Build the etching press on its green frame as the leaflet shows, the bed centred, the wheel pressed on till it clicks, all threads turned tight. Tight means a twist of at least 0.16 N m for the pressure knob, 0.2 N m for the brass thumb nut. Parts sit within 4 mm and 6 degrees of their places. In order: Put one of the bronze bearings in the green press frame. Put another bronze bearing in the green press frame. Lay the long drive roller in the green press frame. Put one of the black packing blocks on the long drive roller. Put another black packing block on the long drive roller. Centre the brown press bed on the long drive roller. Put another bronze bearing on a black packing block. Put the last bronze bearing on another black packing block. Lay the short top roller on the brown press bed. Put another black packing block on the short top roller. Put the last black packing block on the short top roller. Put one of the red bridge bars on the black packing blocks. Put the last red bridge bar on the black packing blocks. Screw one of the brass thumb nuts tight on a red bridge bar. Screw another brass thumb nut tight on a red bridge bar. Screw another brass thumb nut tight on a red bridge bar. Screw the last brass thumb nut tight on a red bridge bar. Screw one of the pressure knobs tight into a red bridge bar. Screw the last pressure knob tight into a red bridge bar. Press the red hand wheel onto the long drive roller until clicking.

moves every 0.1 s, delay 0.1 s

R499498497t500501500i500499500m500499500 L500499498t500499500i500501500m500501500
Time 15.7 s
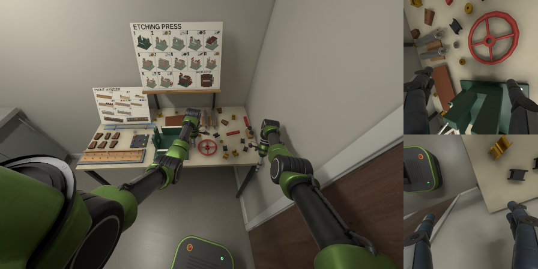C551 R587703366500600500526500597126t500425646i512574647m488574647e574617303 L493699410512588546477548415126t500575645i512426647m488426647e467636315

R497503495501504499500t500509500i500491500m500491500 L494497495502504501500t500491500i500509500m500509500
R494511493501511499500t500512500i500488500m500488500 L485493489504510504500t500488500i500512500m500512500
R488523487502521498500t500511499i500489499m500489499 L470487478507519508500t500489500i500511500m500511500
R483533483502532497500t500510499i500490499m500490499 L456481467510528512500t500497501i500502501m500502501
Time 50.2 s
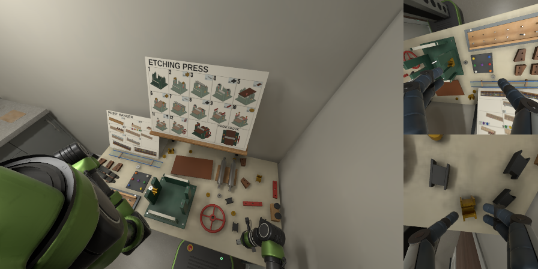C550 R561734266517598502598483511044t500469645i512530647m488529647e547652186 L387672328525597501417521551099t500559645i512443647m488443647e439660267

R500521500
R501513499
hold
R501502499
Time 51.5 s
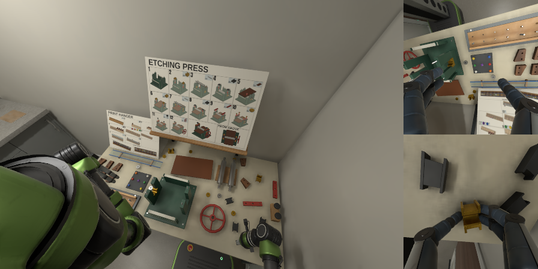C550 R561741266517599502598483512025t500478645i512520646m488520646e548653189 L387672328525597501417521551099t500559645i512443647m488443647e439660267

R500499499500500500500t500519492i500485495m500484494
R498490500
R495479502t500518493
R484468509500502500500
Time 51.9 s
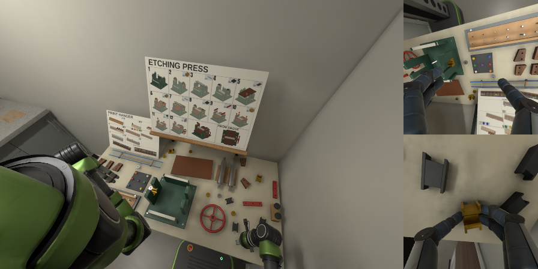C550 R560740266517599502598483512024t500479644i512520646m488520646e548653189 L387672328525597501417521551099t500559645i512443647m488443647e439660267

R471462516500504500500
R456460525500506500500
R445460531500508500500
R437461535501509501500
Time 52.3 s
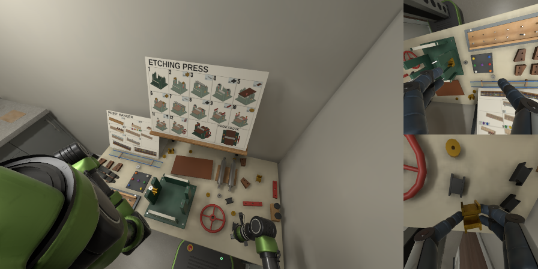C550 R551728272518598501598482507023t500479644i512520646m488520646e555653187 L387672328525597501417521551099t500559645i512443647m488443647e439660267

R433462537501509501500
R432463538501509502500
R431464538500509502500
R431464538500510501500
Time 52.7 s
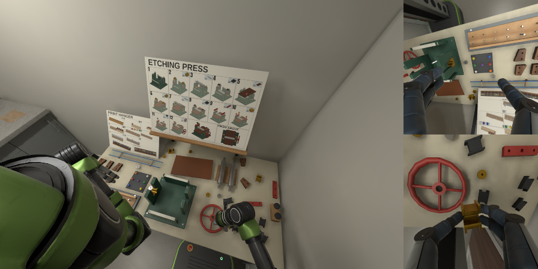C550 R530716284518598500598482497023t500479644i512520646m488520646e566657200 L387672328525597501417521551099t500559645i512443647m488443647e439660267

R431465538500510501500
R431465538500510501500
R432465537500509501500
R432466537500509501500
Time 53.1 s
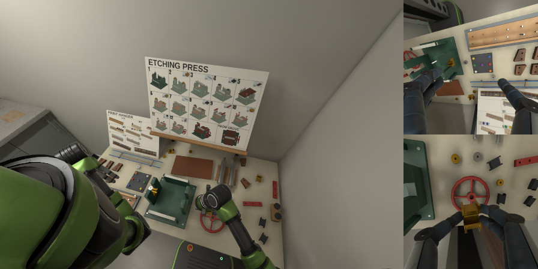C550 R507705296518598498597482487023t500479644i512520646m488520646e561661220 L387672328525597501417521551099t500559645i512443647m488443647e439660266

R434468535501509501500
R440475530501508501500
R450483523501507501500
R466494515
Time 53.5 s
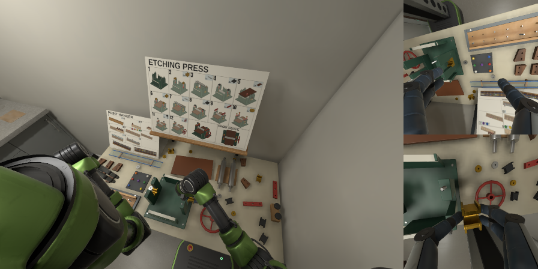C550 R486696308517598496596482477023t500479644i512520646m488520646e548660239 L387672328525597501417521551099t500559645i512443647m488443647e440660266

R480502508500503500500
hold
R498503500
hold
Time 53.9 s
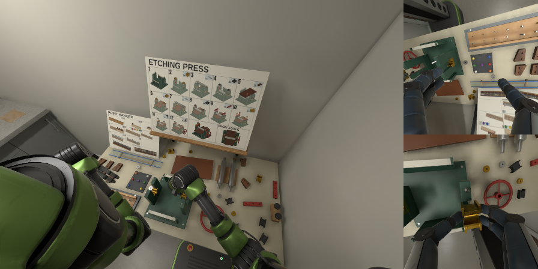C550 R479696311517598495595482474023t500479644i512520646m488520646e542658245 L387672328525597501417521551099t500559645i512443647m488443647e440660266

hold
hold
hold
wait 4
R500498498
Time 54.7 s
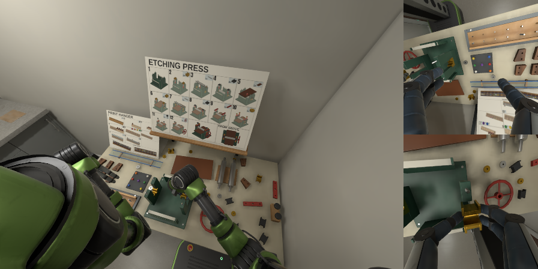C550 R479696311517598495595482474023t500479644i512520646m488520646e541658245 L387672328525597501417521551099t500559645i512443647m488443647e440660266

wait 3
R501504498502500501500
R501509498503499501500
R502512498503499501500
R501511498
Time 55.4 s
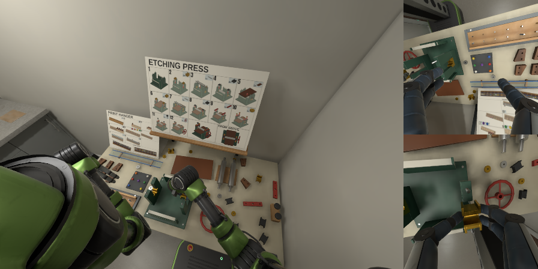C550 R479697311517599497595483474023t500479644i512520646m488520646e542658244 L387672328525597501417521551099t500559645i512443647m488443647e440660266

R501508498
hold
hold
hold
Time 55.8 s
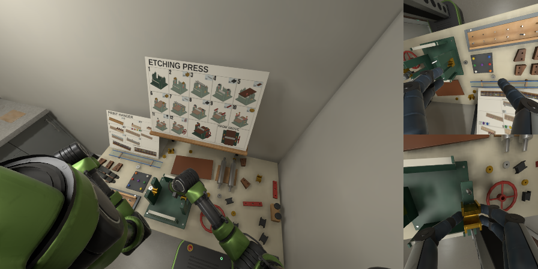C550 R479701311516599498595484474023t500479644i512520646m488520646e543658243 L387672328525597501417521551099t500559645i512443647m488443647e440660266

hold
R501510499
R501522499
R501537499
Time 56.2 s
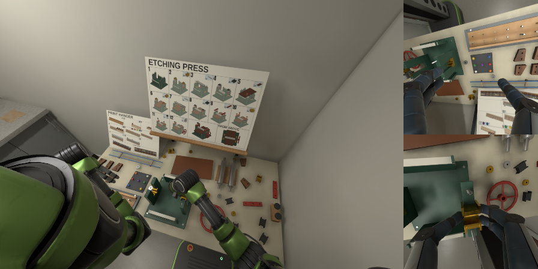C550 R479702311516599498595484474023t500479644i512520646m488520646e543658243 L387672328525597501417521551099t500559645i512443647m488443647e440660266

R501544499
R501547498
R501545498
R501536498
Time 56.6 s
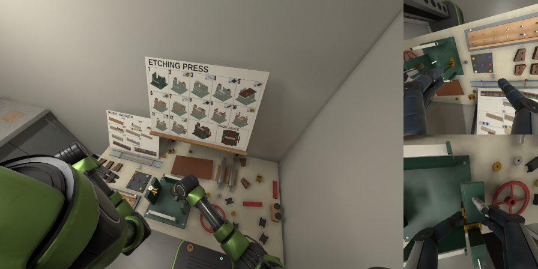C550 R479717311516599498595484474023t500479644i512520646m488520646e544659242 L387672328525597501417521551099t500559645i512443647m488443647e440660266

R501525499
R500513499
hold
hold
